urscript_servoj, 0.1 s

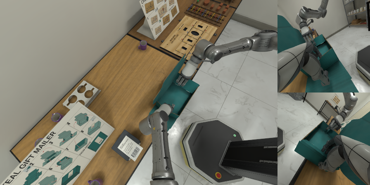R joints 34 41 -46 109 71 -63 -35, 556 -105 783, 7 3 -100, 3 100 4, 39, tips 15 27 134, 25 82 135, 6 83 135, -11 79 131. L joints 53 55 -75 98 123 -42 -65, 525 142 765, -14 -23 -96, 2 97 -24, 29, tips 15 -19 122, 16 -82 123, 7 -47 80, -11 -43 71. Torso joints 719. Base. Camera 528 393 1548, 27 -31 -91, -81 -58 -4
servoj([0.5858, 0.7231, -0.8035, 1.9063, 1.2416, -1.0965, -0.6140]) # right
rq_move(158) # right
set_thumb([0.015, 0.027, 0.134]) # right
set_index([0.025, 0.082, 0.135]) # right
set_middle([0.006, 0.083, 0.135]) # right
set_ring([-0.011, 0.079, 0.131]) # right
servoj([0.9253, 0.9674, -1.3077, 1.7185, 2.1443, -0.7402, -1.1384]) # left
rq_move(183) # left
set_thumb([0.015, -0.019, 0.122]) # left
set_index([0.016, -0.082, 0.123]) # left
set_middle([0.007, -0.047, 0.080]) # left
set_ring([-0.011, -0.043, 0.071]) # left
set_torso([0.719])
set_base([0.000, 0.000, 0.0000])

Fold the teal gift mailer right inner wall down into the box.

servoj([0.5978, 0.7174, -0.8198, 1.9007, 1.2215, -1.1146, -0.5975]) # right
rq_move(202) # right
set_thumb([0.015, 0.032, 0.133]) # right
set_index([0.024, 0.079, 0.135]) # right
set_middle([0.006, 0.081, 0.135]) # right
set_ring([-0.011, 0.078, 0.131]) # right
servoj([0.9238, 0.9532, -1.3120, 1.6963, 2.1501, -0.7562, -1.1366]) # left
rq_move(182) # left
set_index([0.016, -0.083, 0.123]) # left
set_middle([0.007, -0.048, 0.083]) # left
set_ring([-0.011, -0.043, 0.073]) # left
set_base([0.000, 0.000, 0.0002])
